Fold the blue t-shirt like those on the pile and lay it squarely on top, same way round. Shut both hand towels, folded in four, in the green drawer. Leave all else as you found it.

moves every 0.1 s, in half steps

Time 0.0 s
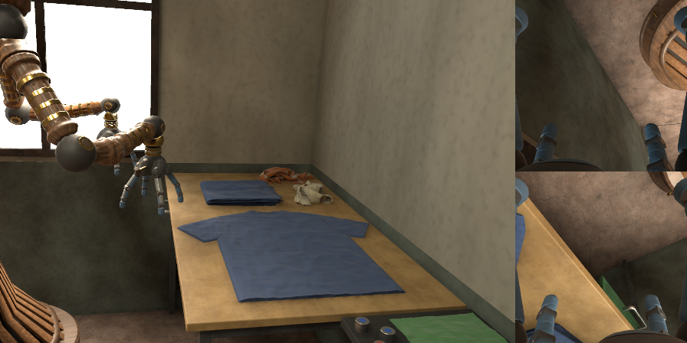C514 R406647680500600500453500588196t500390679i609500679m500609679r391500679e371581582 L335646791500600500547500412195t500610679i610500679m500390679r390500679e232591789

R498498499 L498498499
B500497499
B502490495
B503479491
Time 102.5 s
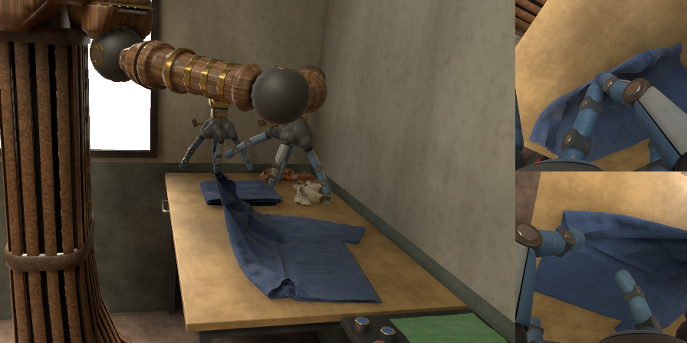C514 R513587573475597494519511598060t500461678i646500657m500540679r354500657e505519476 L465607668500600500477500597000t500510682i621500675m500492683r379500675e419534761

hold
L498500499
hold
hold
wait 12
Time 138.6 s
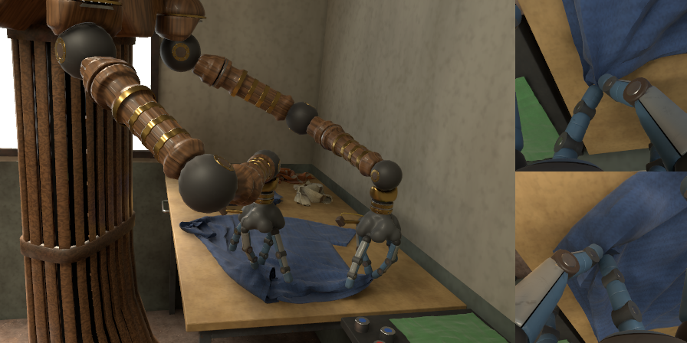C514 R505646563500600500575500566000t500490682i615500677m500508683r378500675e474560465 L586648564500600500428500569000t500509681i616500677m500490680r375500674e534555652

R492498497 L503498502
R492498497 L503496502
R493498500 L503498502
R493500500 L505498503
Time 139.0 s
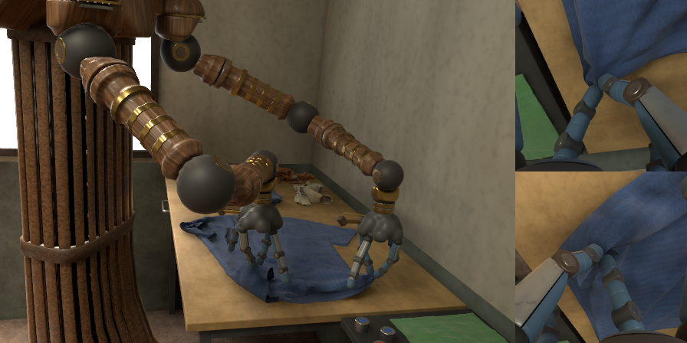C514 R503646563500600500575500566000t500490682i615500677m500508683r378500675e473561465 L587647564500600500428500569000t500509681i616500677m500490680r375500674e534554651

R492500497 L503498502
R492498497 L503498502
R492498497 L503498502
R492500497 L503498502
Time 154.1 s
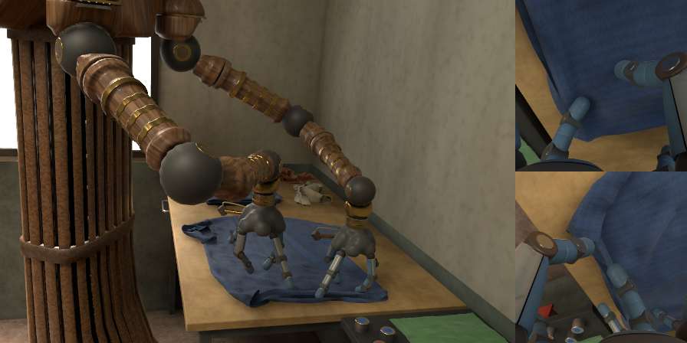C514 R505642549500600500583500555030t500475679i645500658m500525679r359500662e468553453 L571661567500600500428500569050t500535678i643500660m500465679r354500658e531559659

Rr497500497
hold
Rr497500497
Rr497500497 L498498499
R500498500r497500497 L500498497
Rr497500497
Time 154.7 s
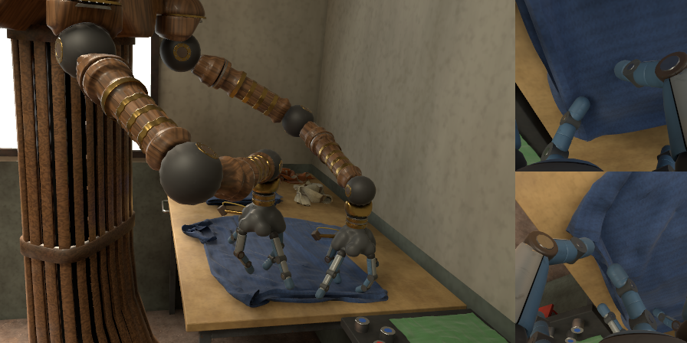C514 R505642549500600500583500555030t500475679i645500658m500525679r361500664e468552453 L571660567500600500428500569050t500535678i643500660m500465679r354500658e531559659

hold
L499498502
hold
L499500502
Rr494500495 L497504500
L497506500
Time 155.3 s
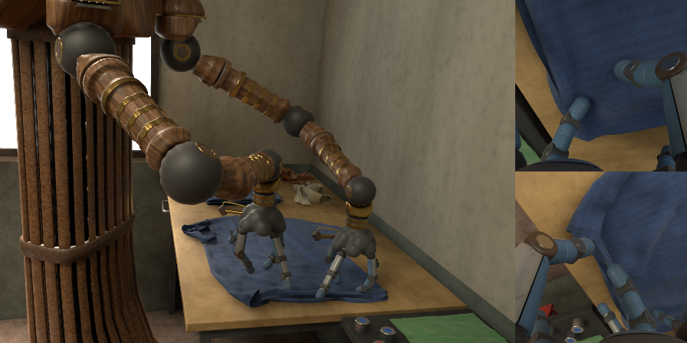C514 R505642549500600500583500555030t500475679i645500658m500525679r363500665e468552453 L571661567500600500428500569050t500535678i643500660m500465679r354500658e531559658

L497506500
Rr495500496 L499504502t500498499i502500498m500504498r501500500
Rr495500496 L497504500t500494497i499500501m500510496r504500503
Rr495500496 Lt500490496i495500504m500515494r507500506
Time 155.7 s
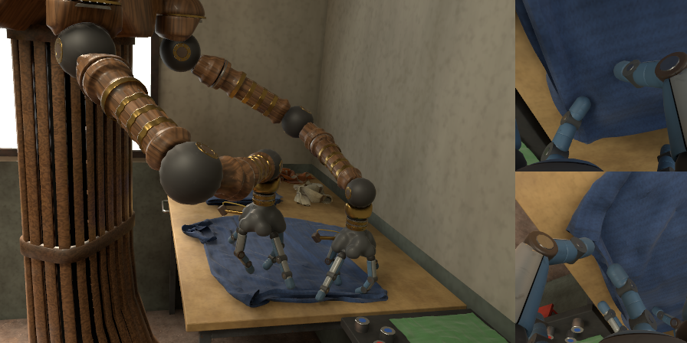C514 R505642549500600500583500555030t500475679i645500658m500525679r358500661e468552453 L571662567500600500428500569045t500533677i642500661m500468677r356500659e531560658

Rr496500496 Lt500490496i492500506m500514494r508500506
Li491500507m500509497r508500506
L499502502t500499500i492500506m500501500r508500506
L499502502t500503502i492500505m500496503r508500505
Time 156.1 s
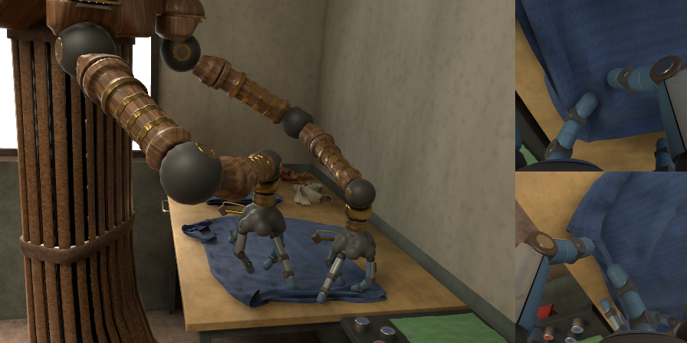C514 R505642549500600500583500555030t500475679i645500658m500525679r355500658e468552453 L571663567500600500428500569023t500524674i634500668m500481672r365500666e531560658

L497502500t500504503i495500503m500494504r508500505
L497504500t500505504m500493504r508500505
Li499500500m500494503
L497506500i501500499m500494503r499500500
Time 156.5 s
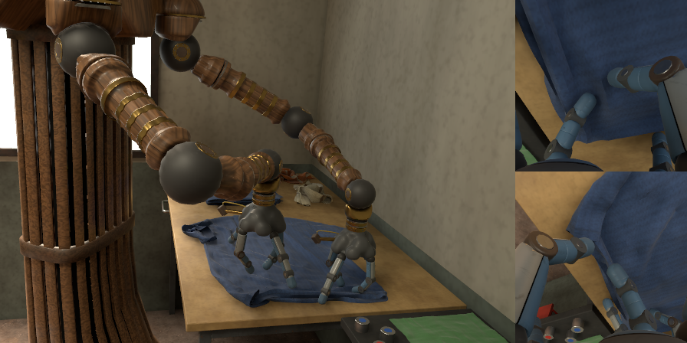C514 R505642549500600500583500555030t500475679i645500658m500525679r354500658e468552453 L571663567500600500428500569028t500524675i628500671m500477675r374500672e531560658

Li504500497r494500496
Lt500506503i507500495r491500494
Li508500495m500494503r491500494
Li507500495r493500495
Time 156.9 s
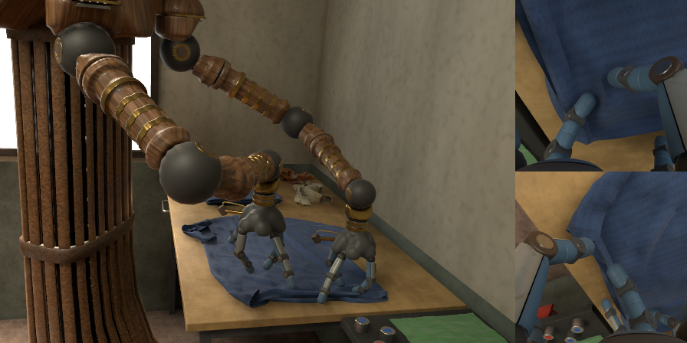C514 R505642549500600500583500555030t500475679i645500658m500525679r354500658e468552453 L571663567500600501428500569028t500524675i634500667m500476675r366500667e531560657

Li506500496r494500496
Li504500497r496500497
R499502502 Li504500497r496500497
R497510500
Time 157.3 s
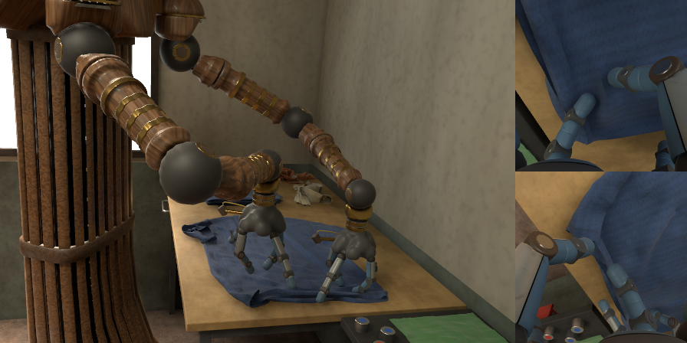C514 R505642549500600500583500555030t500475679i645500658m500525679r354500658e468553453 L571663567500600501428500569028t500524675i640500663m500476675r360500663e531560657

R494520501500498500500 L496506502i502500498r498500498
R493526500500496500500 Lm500493503
R493528500500496500500 Lr499500499
R494528501498496499500e502506504 Li501500499
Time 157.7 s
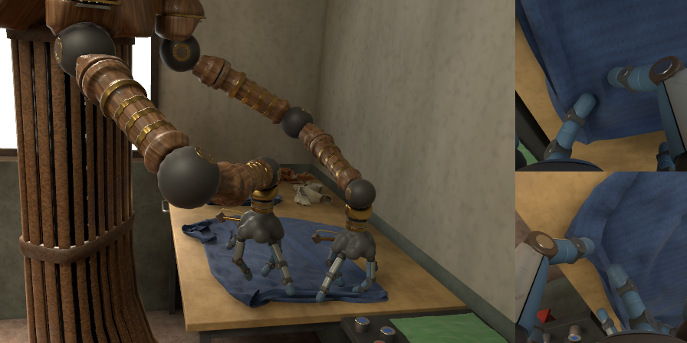C514 R504648549500600500582500557030t500475679i645500658m500525679r354500658e467555454 L571663567500600500428500569029t500525675i642500661m500476675r358500661e531560658

R494528501498496499500e503506507 L497504500t500506503m500494503r499500499
R494528501500496500500e499510504
R494528501500496500500e498510503 L497506500
R494526501500496500500
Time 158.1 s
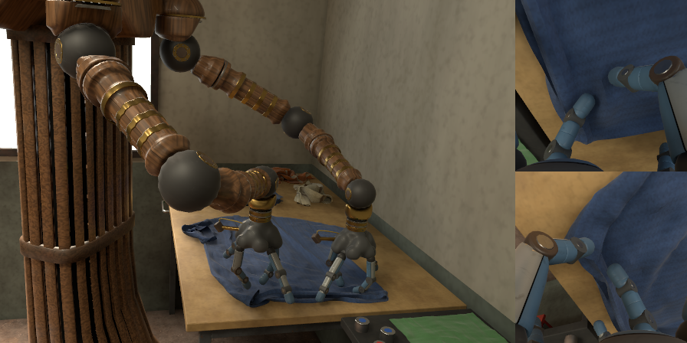C514 R503654549500600500580500560030t500475679i645500658m500525679r354500658e467557455 L571662567500600500428500569031t500525676i642500660m500475676r358500660e531560658

R494520501
R496512499 Li501500500
hold
R500498500
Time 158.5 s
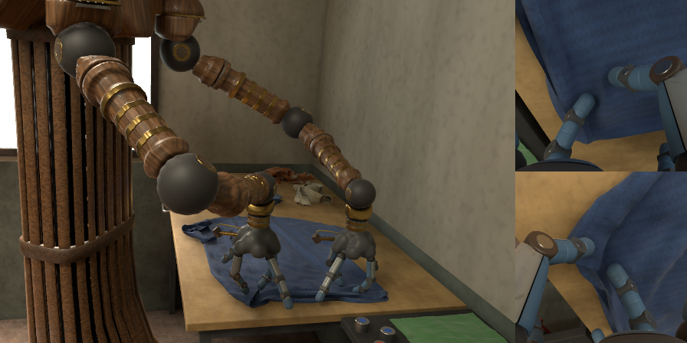C514 R502657549500600500580500560030t500475679i645500658m500525679r354500658e466558456 L571663567500600500428500569031t500525676i644500660m500475676r357500660e531560658

L496504502
hold
L497506500i501500499
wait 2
R498502499t500501500m500499500 Li499500500
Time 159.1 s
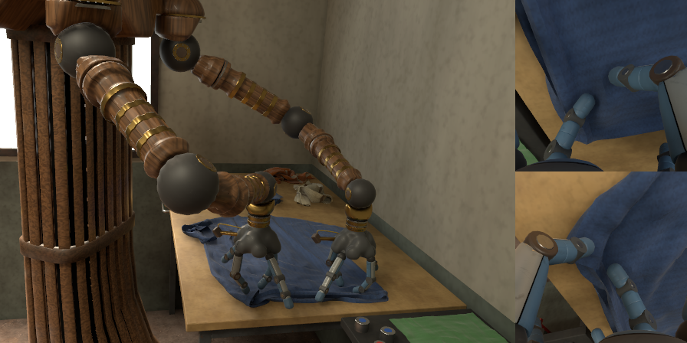C514 R502657549500600500580500560030t500475679i645500658m500525679r354500658e466558456 L571662567500600500428500569031t500526676i644500659m500475676r357500660e531560658

R500504497t500505500m500496500
R500506497
R500504497t500505500m500495500
R498502499t500505500m500495500
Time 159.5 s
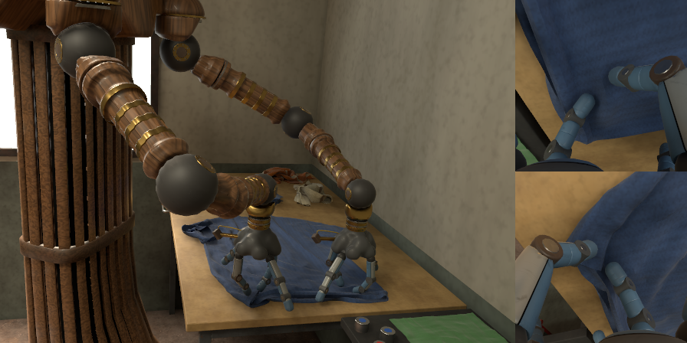C514 R503658548500600500580500560022t500480679i645500658m500521679r354500658e466559456 L571662567500600500428500569031t500526676i643500660m500475676r357500660e531560658

Rt500505500m500495500
Rt500505500m500495500
Rt500505500m500495500
Rt500505500m500495500
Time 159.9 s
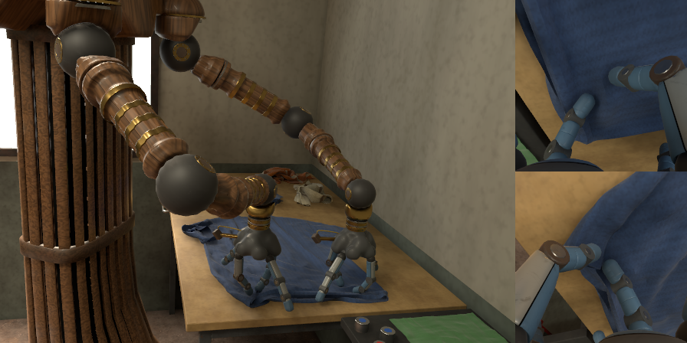C514 R503658548500600500580500560009t500487679i645500658m500515679r354500658e466559455 L571662567500600500428500569031t500526676i643500660m500475676r357500660e531560658

Rt500505500m500494500
Rt500506500m500494500
Rt500506500m500494500
Rt500506500m500493501
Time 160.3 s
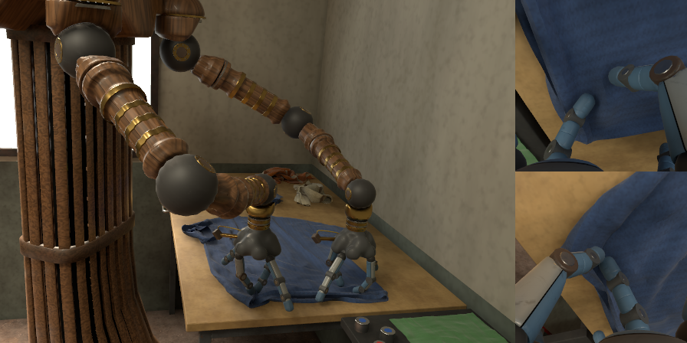C514 R503658548500600500580500560000t500493680i645500658m500510680r354500658e466559455 L571662567500600500428500569031t500526676i643500660m500475676r357500660e531560658

Rt500506500m500492500
Rm500492498
Rt500508496i499500501m500489494r502500502
Rt500511494i494500505m500485492r507500506
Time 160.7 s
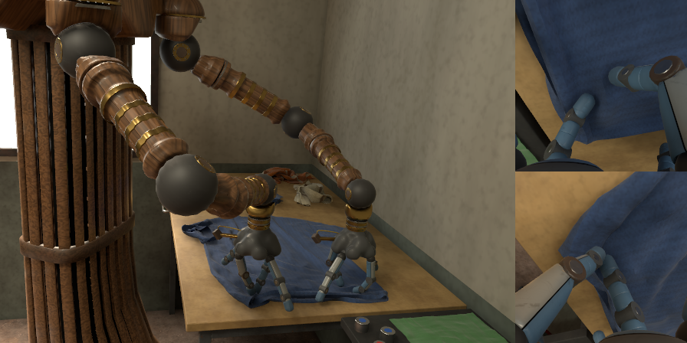C514 R503658548500600500580500560000t500494682i645500658m500508682r355500658e466559455 L571662567500600500428500569031t500526676i643500660m500475676r357500660e531560658

Ri490500508r508500506
Rr508500506
Ri492500506r508500506
Ri492500506r508500505
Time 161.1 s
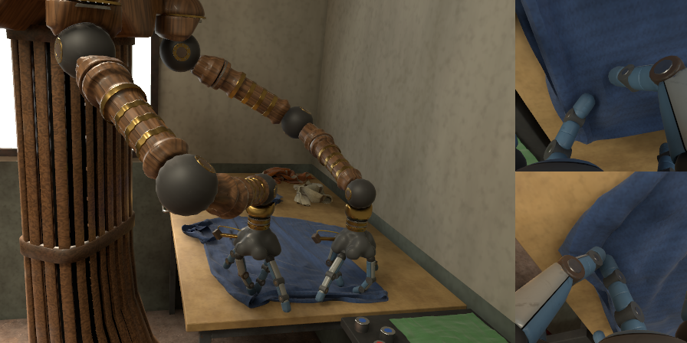C514 R503658548500600500580500560000t500494681i636500666m500508682r364500665e466559455 L571662567500600500428500569031t500526676i643500660m500475676r357500660e531560658

Ri492500505r508500505
Ri492500505r508500505
Rr508500505
Ri494500503r508500505
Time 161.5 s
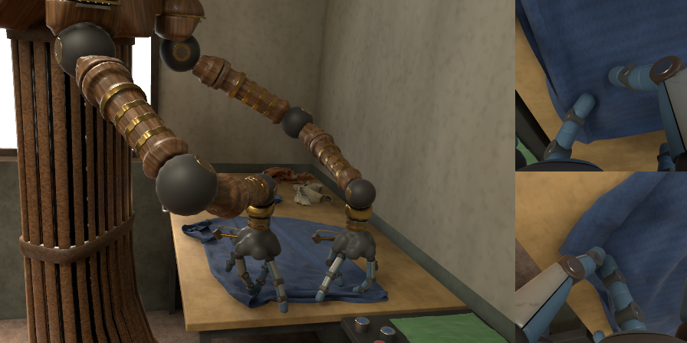C514 R503658548500600500580500560000t500494681i626500672m500508682r375500672e466559455 L571662567500600500428500569031t500526676i643500660m500475676r357500660e531560658

Ri495500503r509500504
Ri495500502r509500504
Ri496500502
hold
Ri496500502
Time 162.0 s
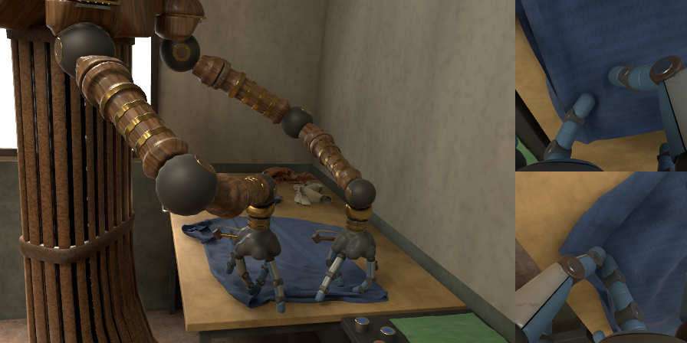C514 R503658548500600500580500560000t500494681i619500676m500508682r384500677e466559455 L571662567500600500428500569031t500526676i643500660m500475676r357500660e531560658

hold
hold
R498498499
R495494497i499500500
R492490497
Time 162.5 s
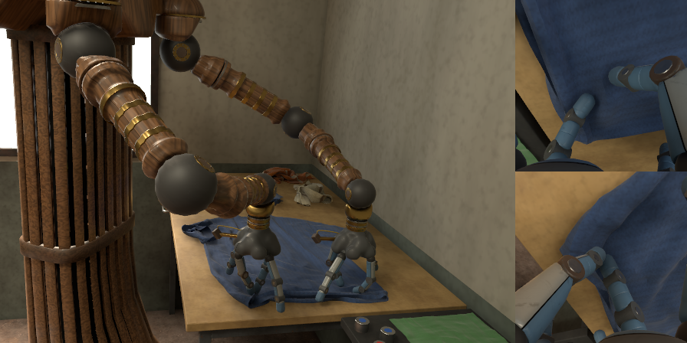C514 R502657548500600500580500560000t500494681i616500677m500508682r384500677e466558455 L571662567500600500428500569031t500526676i643500660m500475676r357500660e531560658

R492490497i499500500
R492490497
R491492496
R491492496
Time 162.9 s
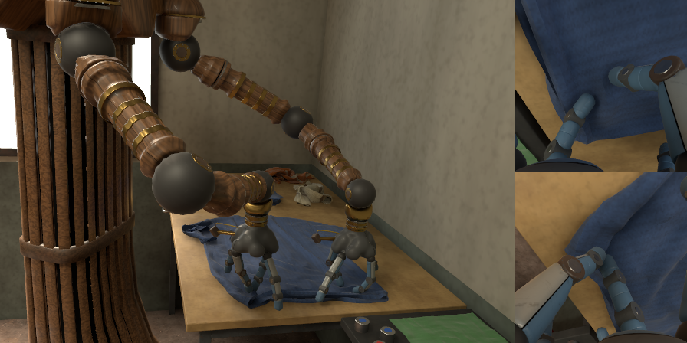C514 R501656547500600500580500560000t500494681i615500677m500508682r384500677e465557454 L571662567500600500428500569031t500526676i643500660m500475676r357500660e531560658

R492492497
R492492497
R491492496
R489492495
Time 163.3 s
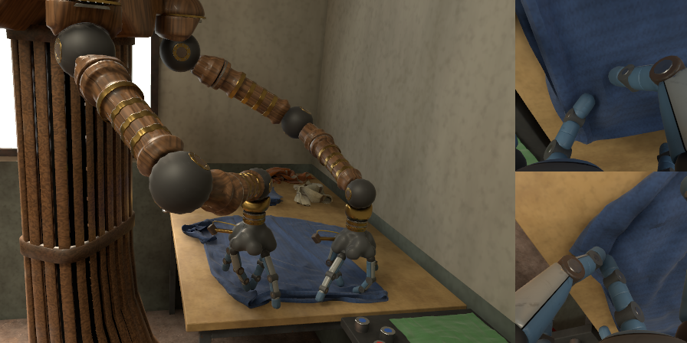C514 R499654546500600500580500560000t500494681i615500677m500508682r384500677e464557452 L571662567500600500428500569031t500526676i643500660m500475676r357500660e531560658

R489494495
R491496496
R491496496
R489498495t500502498i505500498m500497497r495500498
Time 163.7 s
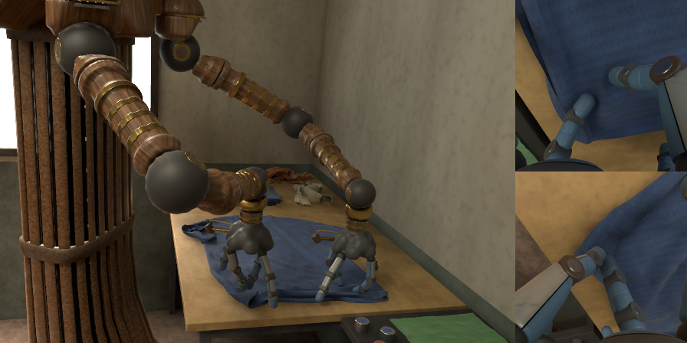C514 R497653545500600500580500560000t500494681i615500677m500508682r384500677e462556451 L571662567500600501428500569031t500526676i643500660m500475676r357500660e531560658

R489498495t500499498i516500492m500498497r484500492
R489498495i521500488m500499497r479500488
R489498495t500500498i520500487r480500487
R488500496t500502498i514500489m500496497r486500490
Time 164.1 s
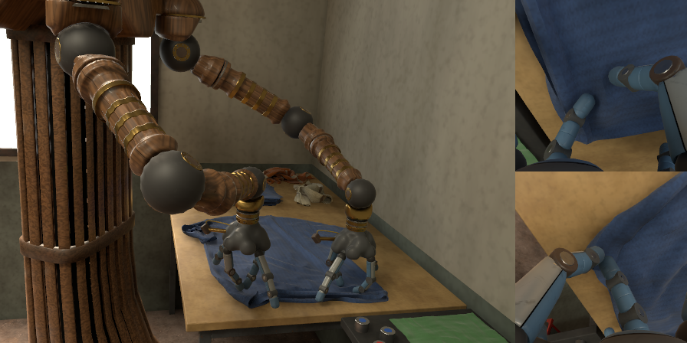C514 R495653543500600500580500560000t500492680i637500665m500509680r363500665e461556449 L571662567500600501428500569031t500526676i643500660m500475676r357500660e531560658

R488500496t500503498i508500494m500495497
R488500496t500504497i501500499m500493496r499500499
R488500496i496500503r504500503
R488498496t500504498i493500505r506500505
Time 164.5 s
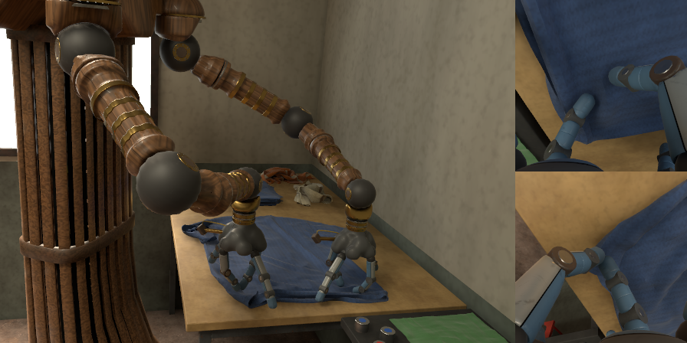C514 R492653543500600500580500560000t500492679i639500663m500508680r361500663e459556448 L571662567500600501428500569031t500526676i643500660m500475676r357500660e531560658

R488498496i494500505r505500504
R488500496i495500504r506500504
R487500498t500503498i496500503e501494496
R488498499m500495497r503500502
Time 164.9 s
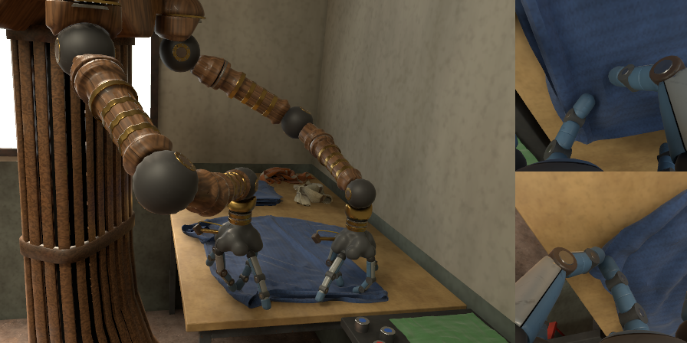C514 R490653542500600500580500560000t500492679i633500668m500508680r368500668e458556447 L571662567500600501428500569031t500526676i643500660m500475676r357500660e531560658

R488498499
R487500498
R488500496
R491500499i499500500
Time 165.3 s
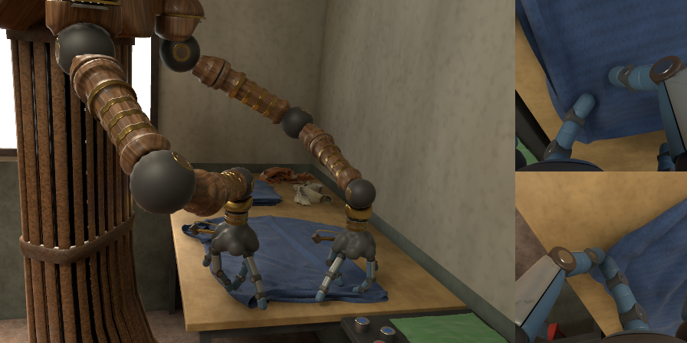C514 R488653541500600500580500560000t500492679i632500668m500508679r368500668e457555446 L571662567500600501428500569031t500526676i643500660m500475676r357500660e531560658

R496500499
Rt500502498
hold
Rm500496497
R503496502t500500499i502500499m500499498r499500499
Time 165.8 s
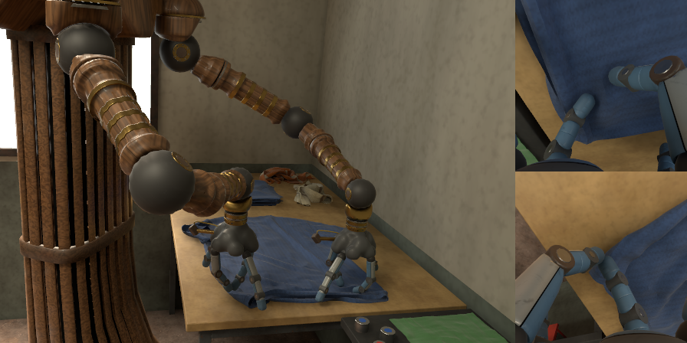C514 R488653541500600500580500560000t500492678i631500668m500508679r368500668e457555446 L571662567500600501428500569031t500526676i643500660m500475676r357500660e531560658

R510492507t500492501i507500495m500508500r493500495
R516490509t500483501i511500493m500517501r488500491
R519490508t500482501i511500492m500518501r489500491
R520492509t500489500i509500493r492500493
